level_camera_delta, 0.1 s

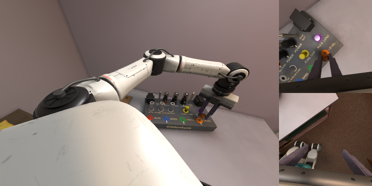R 352 243 -193, 0 100 0, 47 0 -88, 128. L 353 423 315, 0 100 0, 71 0 -70, 24. Base. Head 62 40. Camera 1336, 0 64 77, 100 0 0

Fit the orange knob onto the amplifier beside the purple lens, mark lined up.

R500500500 L500513500500501500476 B500500500
